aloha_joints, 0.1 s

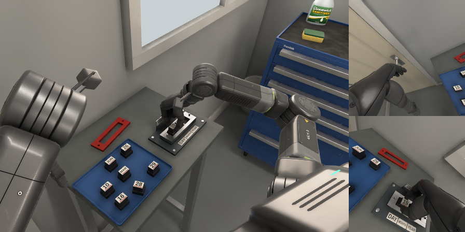R joints -13 83 39 117 76 -83 35, 411 -456 54, -13 6 -99, 96 -23 -14, 7, tips 15 30 124, 15 61 126, 6 44 65, -10 42 57, -22 41 52. L joints 123 6 -72 79 74 -103 69, 518 -48 268, 0 0 -100, -100 0 0, 96, tips 15 12 123, 21 -106 124, 4 -106 125, -13 -107 122, -28 -104 102. Torso joints 189. Camera 211 113 662, 24 -69 -68, -92 -38 6
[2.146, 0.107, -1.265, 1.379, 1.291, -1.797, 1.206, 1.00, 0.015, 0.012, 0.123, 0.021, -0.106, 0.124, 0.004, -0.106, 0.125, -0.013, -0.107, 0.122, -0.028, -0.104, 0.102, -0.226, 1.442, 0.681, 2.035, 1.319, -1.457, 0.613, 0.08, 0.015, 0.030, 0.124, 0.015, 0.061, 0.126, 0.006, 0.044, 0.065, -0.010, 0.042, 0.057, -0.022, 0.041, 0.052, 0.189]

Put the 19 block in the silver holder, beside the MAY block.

[2.146, 0.107, -1.265, 1.379, 1.291, -1.797, 1.207, 1.00, 0.015, 0.012, 0.123, 0.021, -0.106, 0.124, 0.004, -0.106, 0.125, -0.013, -0.107, 0.122, -0.028, -0.104, 0.102, -0.238, 1.458, 0.662, 2.048, 1.292, -1.448, 0.632, 0.00, 0.016, 0.039, 0.122, 0.016, 0.053, 0.123, 0.006, 0.044, 0.065, -0.010, 0.042, 0.057, -0.021, 0.041, 0.053, 0.189]
